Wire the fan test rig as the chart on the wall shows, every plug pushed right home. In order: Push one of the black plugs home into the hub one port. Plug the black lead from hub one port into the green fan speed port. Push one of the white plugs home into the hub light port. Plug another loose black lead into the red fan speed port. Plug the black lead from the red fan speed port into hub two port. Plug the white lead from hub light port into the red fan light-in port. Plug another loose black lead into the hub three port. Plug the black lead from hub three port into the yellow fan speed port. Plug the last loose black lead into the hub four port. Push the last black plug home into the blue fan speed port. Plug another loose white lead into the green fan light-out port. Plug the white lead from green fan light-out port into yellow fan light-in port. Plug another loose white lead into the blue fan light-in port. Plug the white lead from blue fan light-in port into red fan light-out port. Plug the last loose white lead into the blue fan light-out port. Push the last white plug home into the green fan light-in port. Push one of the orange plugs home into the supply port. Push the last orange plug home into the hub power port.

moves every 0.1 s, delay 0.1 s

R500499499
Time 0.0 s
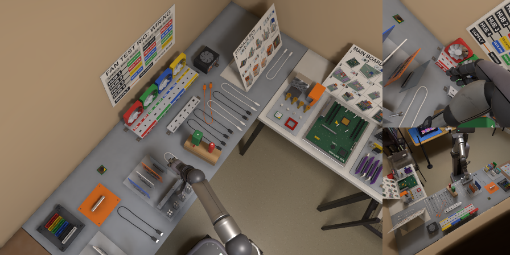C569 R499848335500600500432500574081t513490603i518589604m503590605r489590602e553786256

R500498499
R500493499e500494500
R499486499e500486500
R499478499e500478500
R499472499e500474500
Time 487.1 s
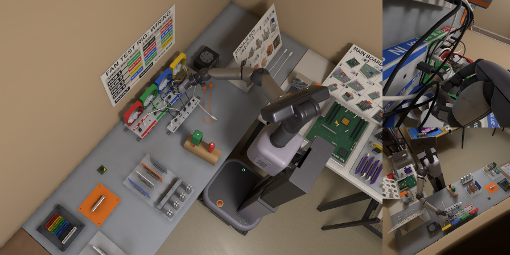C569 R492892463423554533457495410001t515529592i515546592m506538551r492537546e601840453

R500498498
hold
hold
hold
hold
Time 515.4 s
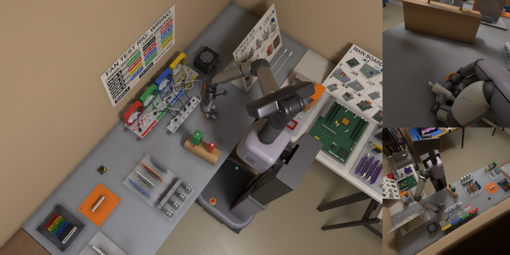C569 R550913429546579459433500426000t516530590i515547591m505537558r492534551e599831461

R500500499t502522485i505477483r500500498
Rt501518489i504481487m500500498r500501498
Rt501516490i504482488m500500498r500501498
R500501499
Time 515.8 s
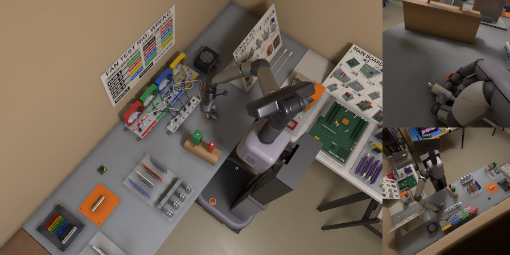C569 R550913429546579458433500426000t516530590i516548592m505537555r492534549e599831461

Rt501517490m500501498r500501499
Rt501518489i504481487r500501499
Rt502521486i505479484
Rt503524483i506476481
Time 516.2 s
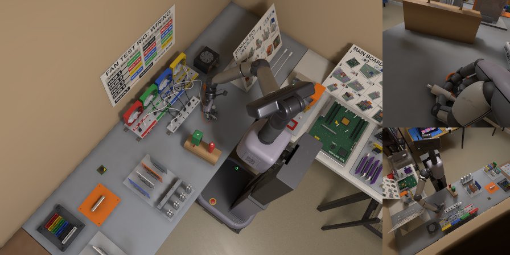C569 R550913429545579458433500426000t515529590i515547592m505538553r492536547e599832461

Rt504527479i507474477
Rt505529475i508473473
Rt505531472i508471469
Ri509471469
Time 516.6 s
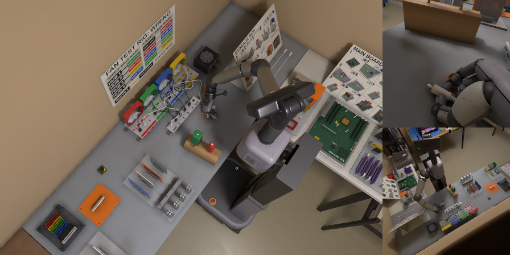C569 R550913429545579458433500426000t516530590i515547592m505538552r492536547e599832461

hold
hold
hold
hold
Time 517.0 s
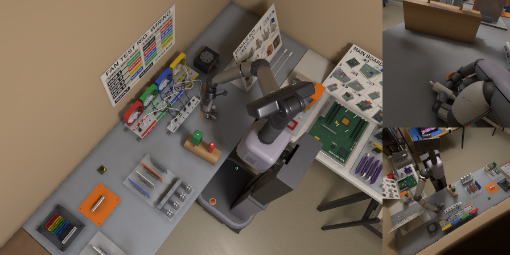C569 R550913430545579458433500426000t516533589i515550592m505538552r492536547e599832461

R497489498503501502500
R495476498505502505500
R491458497508503509500t504526476i509468471e526473509
R489444496511504512500t503523480i508470475m500501499r500501499e533466509
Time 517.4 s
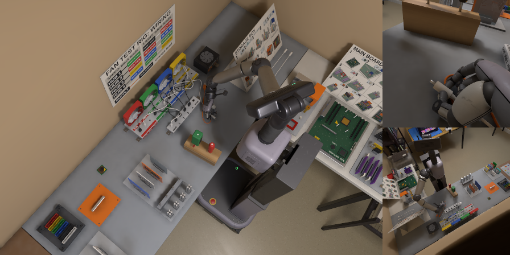C569 R549911429544581460432500427000t517534589i515551592m505538552r492536547e600829462

R487433495513505515500t502520484i507472480m500501498r500501498e539463507
R484428495514506518500t501517488i506475484e538466503
R478433494511507523500t500513491i504479488
R471442494506508529500m500500501
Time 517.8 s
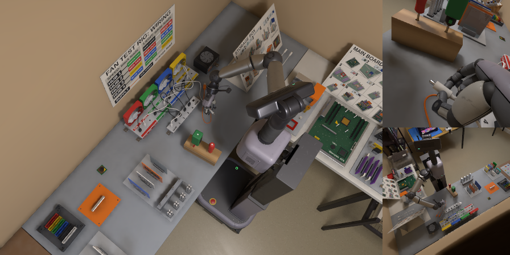C569 R544891429528591471428500430000t517533590i515550592m505539551r492537545e612818464

R465461494500508533500t501516489i504481488r500500501
R462478494495508535500t501519487i504480486
R461492495491509535500t502522484i505478483m500499501
R461499496490510535500t503525481i506475480
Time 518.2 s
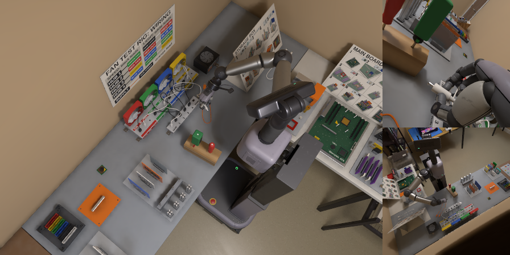C569 R532876428492596474426477437000t516530590i515548592m505539552r492537546e620815463

R461502496489512534500t504527477i507473476
R461503496490513534500t504529474i508472473
R457503495491516533500t505530470i509471469
R453503494495518530500t505530471i509470469
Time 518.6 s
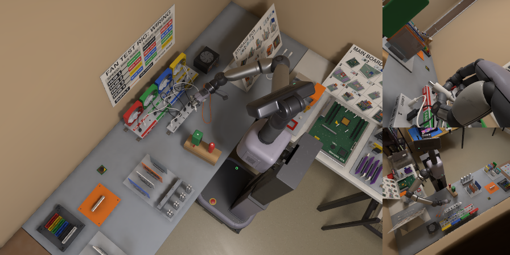C569 R518875426452582468436442449000t516531590i515548592m505538552r492537546e621827461

R447503492504521520500
R443501491514522508500t504528473
R443499488523520496500
R447497488528517488500
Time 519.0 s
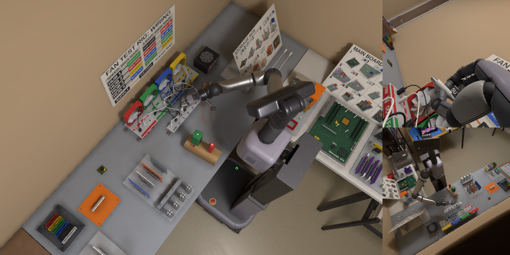C569 R500876426428567483443428461000t519534589i515551592m505538552r492537546e615845456

R451496488530514484500
R455497491531513482500e423451502
R456499492532511481500e421452490
R456501492533510481500e421458477
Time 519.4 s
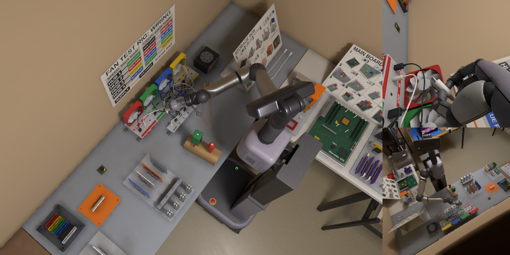C569 R483876424440578517425452454000t519535589i515551592m505538552r492537546e592835459

R456509491534510483500e424472464
R457519490534510487500e429484453
R463530491531509494500e441498450
R470535492527507500500e457512453
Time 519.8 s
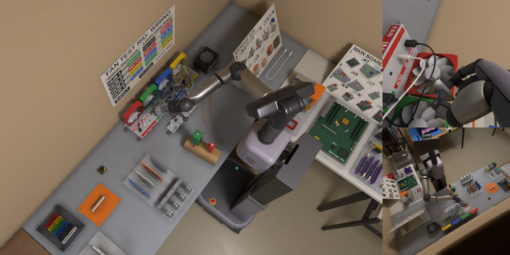C569 R469879423460576552413488452000t519535589i515551592m505538552r492537546e566825450

R480534494520505504500t502526474i509467468
R488528495514504505500
R494518497508502504500
Rt501523478i508468472
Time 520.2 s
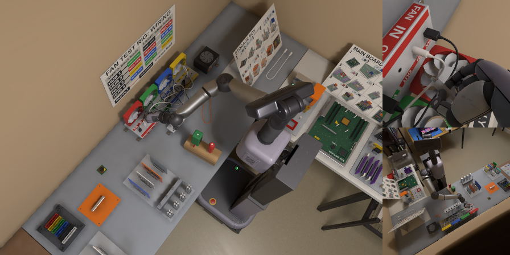C569 R460889422465559573410500457000t519535589i515551592m505538552r492537546e554829437

Rt500521482i507470477m500501498r500501499
Rt499517486i506473481
Rt498514489i505476485
Rt498513491i504478487
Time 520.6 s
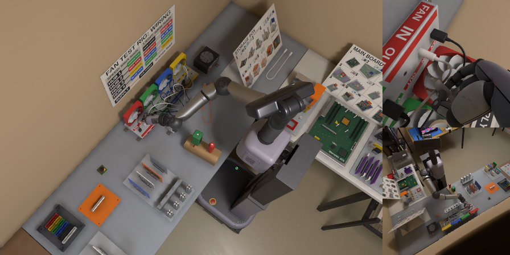C569 R460891422465556575409500458000t518534590i515551592m505538551r492537546e553831435

Rt498515490i504480488m500500501r499500500
hold
R501500500t501517488m500499502r500499501
hold
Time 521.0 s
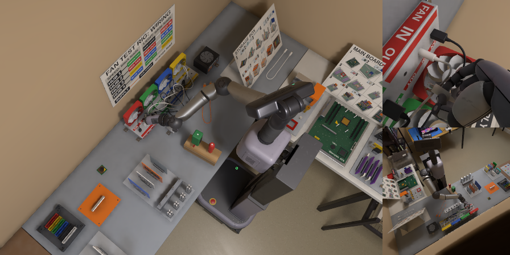C569 R460891422465556575409500458000t515530591i516548593m505539551r491537546e553831435

hold
hold
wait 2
R500502500
R500505500500500501500
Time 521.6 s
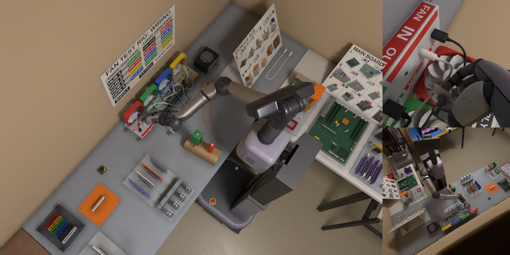C569 R460892422465556575409500458000t515530590i516548593m505538552r491536547e553831435

R500509500499500502500
R500512500
R500513500499500502500t502517490i504481487
R500512501499500502500
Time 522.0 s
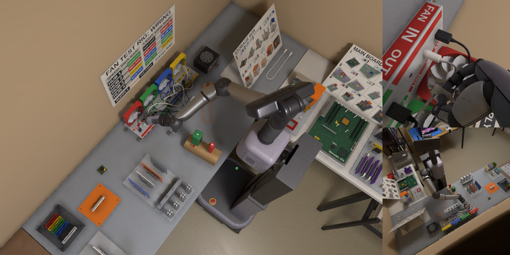C569 R460894423464556575409498458000t515530590i516548593m505538552r491536547e553833434

R500510501
R500508501
hold
hold
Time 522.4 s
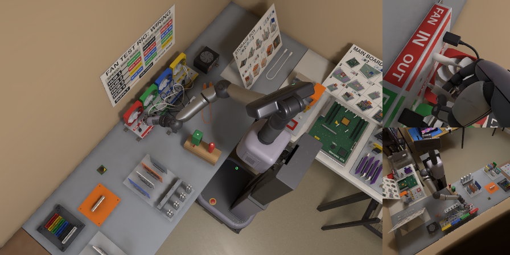C569 R460898423463556574409496458000t515530591i515547593m505538552r491536547e553836433

R500500499
hold
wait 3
R501501497505500500500
R502503495509500500500
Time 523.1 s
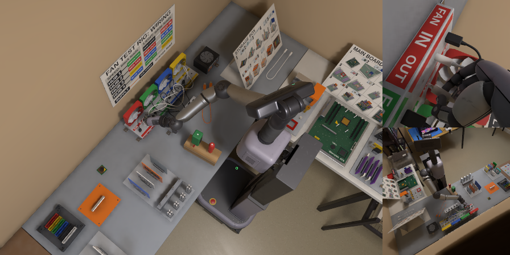C569 R459899423463556574409496458000t515529591i515547593m505538552r491536547e553836433

R502504495
R501503496505500500500t503521486i505479483
R501504498t504524483i506477480
R500504498t505527480i507475477
